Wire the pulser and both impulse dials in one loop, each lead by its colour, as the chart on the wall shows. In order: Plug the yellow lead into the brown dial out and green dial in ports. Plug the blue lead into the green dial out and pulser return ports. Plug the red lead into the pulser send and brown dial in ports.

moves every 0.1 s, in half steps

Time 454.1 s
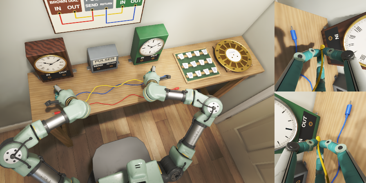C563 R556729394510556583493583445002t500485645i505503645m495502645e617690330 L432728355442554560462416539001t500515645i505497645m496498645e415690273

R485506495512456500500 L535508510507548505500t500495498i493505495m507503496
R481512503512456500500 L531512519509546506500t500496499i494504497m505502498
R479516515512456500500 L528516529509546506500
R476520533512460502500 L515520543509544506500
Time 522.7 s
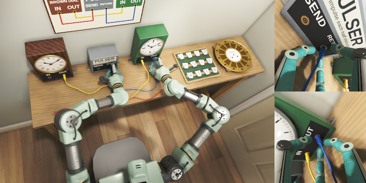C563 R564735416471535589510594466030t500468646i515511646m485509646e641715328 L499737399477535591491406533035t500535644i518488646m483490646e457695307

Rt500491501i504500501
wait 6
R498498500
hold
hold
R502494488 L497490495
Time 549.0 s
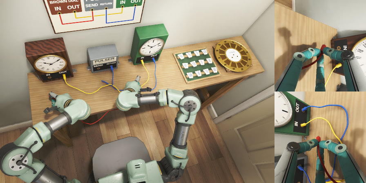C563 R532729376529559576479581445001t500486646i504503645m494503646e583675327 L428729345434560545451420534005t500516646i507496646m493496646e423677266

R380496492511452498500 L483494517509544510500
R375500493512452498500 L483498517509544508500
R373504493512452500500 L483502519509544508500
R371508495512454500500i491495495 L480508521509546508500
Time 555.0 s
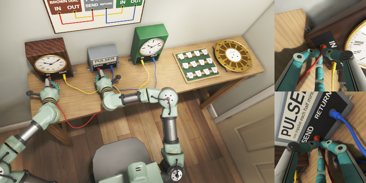C563 R482736391469535588511594467000t500490643i504505645m496507646e567695342 L417736371475538589489408537004t500513644i504493645m495494646e398706258

hold
hold
R498506514t500510496i482487486m518485485 L496498513t500487494i482514486m519514486
R501502508t500509497i483488487m516485487 L499498508t500488494i483514487m518514487
R502500502i483489488m516486487 L502498500t500489495i484513488m517513488e503492496
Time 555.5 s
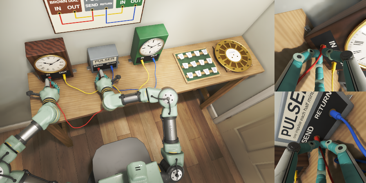C563 R482736391469535588511594467000t500490643i505504646m496507646e567695342 L417736371475538589489408537004t500513645i505493646m495494646e397706258

R505498497t500508497i484489488m515486488 L503496496i485513489
R505498495i484490489 L505496495t500490495m516512489
Rm514487489 Li485512489
Ri485490489
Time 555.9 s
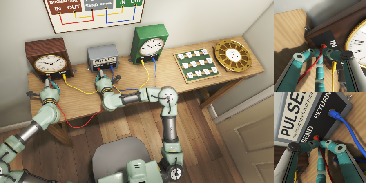C563 R482736390469536588511593466000t500489644i505503646m496507646e567694341 L417736370475538589489408537004t500514645i505494646m494495646e397705257

Rt500508496 L503494496i485511489m515511489
Ri485491489
Rt500504498i490494493m509491493
R503496496
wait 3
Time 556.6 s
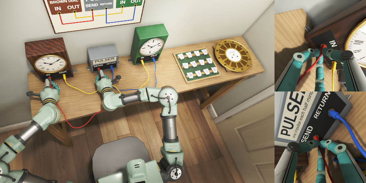C563 R482736390470536588511593466001t500488644i505503646m496506646e567693341 L417736370475538589490408537004t500514645i505495646m494495646e397705257

R503494494
hold
Rt500506498i489494493m510491493
Rt500507497i487493491m511490491
Rt500508496i486492490m513489490
Rt500509496i485492490
hold
Rt500505497i489494492m509491492 Lt500493496i489508492m511508492
Rt500491501i506504499m493501499 Lt500507500i506499499m495499499
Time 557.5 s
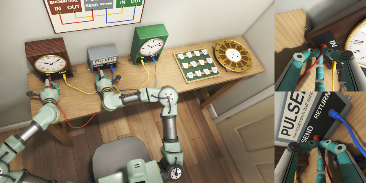C563 R482736390470536588511593466000t500488644i505502646m496506646e567693341 L417736370475538589490408537004t500514645i505495646m494495646e397705256

Rt500475502i525515501m473512501 Lt500523501i525488501m476488501
Rt500471502i532519501m467516501 Lt500527501i531484501m470484501
Rt500477501m471515501 Lt500522501i527485501m472485501
Rt500489500m485508500 Lt500510500i515492500m485492500
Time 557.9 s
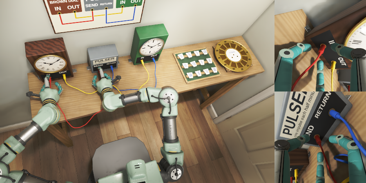C563 R482735389470536588511593466060t500460646i531518647m468519647e567693341 L417735370475538589490407536060t500540647i532482647m468482647e397705256

R502500500 Li506497500
Ri502501500m499500500
hold
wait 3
R503494492 L505494493
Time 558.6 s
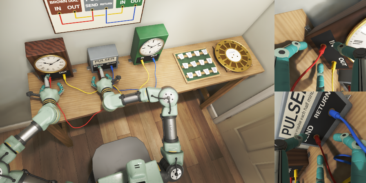C563 R482735390470536588511593466070t500457646i537521646m463521647e567693341 L417735370475538589490408537070t500543647i537479647m462479647e397705256

R507490483 L507492483
R514484468 L511484469
R523476457e515472482 L515478456
R539468452e530464479 L519468444
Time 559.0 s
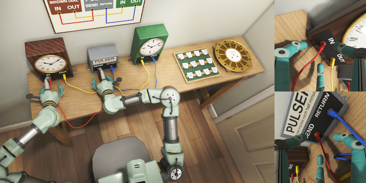C563 R484733385469536588511593466070t500457646i537521646m463521647e568691339 L418734365475538589489407536070t500543647i537479647m462479647e397705254

R557462453498500500500e548460478 L519458434498500500500
R574456456 L520448426496500499500
R589454462496500499500i501501501 L519438420494500499500
R602456470496500497500 L516430417492500499500
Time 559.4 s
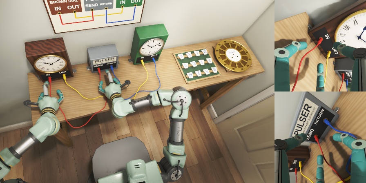C563 R496727378469537588512593465070t500457646i537521647m463521647e579684335 L421725353475540588489408538070t500543647i537479647m462479647e396702245

R610460482494500497500i501501500 L508422414488500498500e500484437
R615464491494500497500 L503424419485500495500e501486443
R620466500494500499500 L498430429483500495500e503490456
R623470506494502499500 L499448447487500496500e503492472
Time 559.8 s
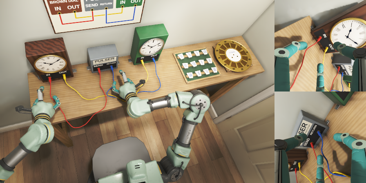C563 R514721377469540586513592462071t500456646i538522647m463521647e598683332 L422714340476547585487412545070t500543647i537479647m462479647e396699235

R626474513494502499500 L499468469e502496488
R627476517494500497500 L500484486496500499500
R629480519494500497500
R630480522494500497500
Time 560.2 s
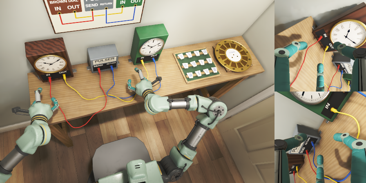C563 R535718380470543585514590459071t500456646i538522647m463521647e620688327 L421712338476550583486413548070t500543647i537479647m462479647e396699233

R630480522494500499500e615554452
R630480522494500499500
R628480521494500499500
R628480521494502497500
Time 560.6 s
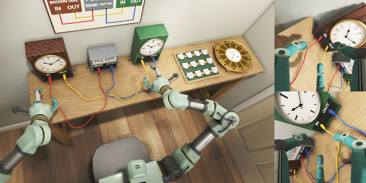C563 R556715384470546583515589456071t500456646i538522647m463521647e639697319 L421711338476550583486413548070t500543647i537479647m462479647e397699233

R628480521494500497500
R620480520494500497500
R605482516494500499500
R575486511
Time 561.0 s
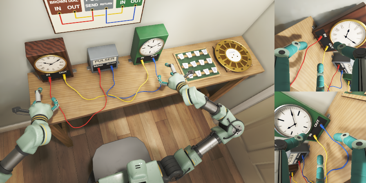C563 R575712387471550582516587453071t500456646i538522647m463521647e651708312 L422711338476550583487413548070t500543647i537479647m462479647e397699233

R544492505
hold
hold
R500496498 L500498498
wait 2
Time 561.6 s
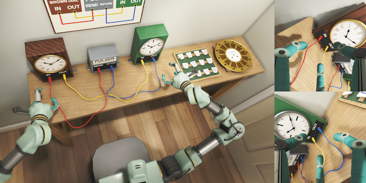C563 R579712388471550582516587453071t500456646i538522647m463521647e653710310 L422711338476550583486413548070t500543647i537479647m462479647e397699233

hold
R498498500 L498498498
Re496492499
R498498500
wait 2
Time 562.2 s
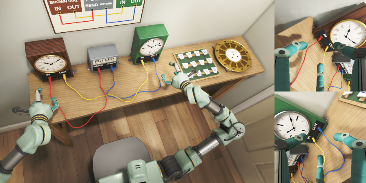C563 R579712388471550582516587453071t500456646i538522647m463521647e653709310 L421712338476550583487413548070t500543647i537479647m462479647e396699233

hold
hold
hold
hold
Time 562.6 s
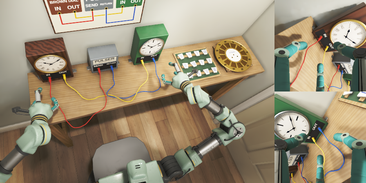C563 R579712388471550582516587453071t500456646i538522647m463521647e653709310 L421712338476550583486413548070t500543647i537479647m462479647e396699233

hold
hold
hold
hold
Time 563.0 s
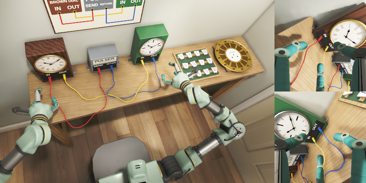C563 R579712388471550582516587453071t500456646i538522647m463521647e653709310 L421712338476550583486413548070t500543647i537479647m462479647e396699233

done
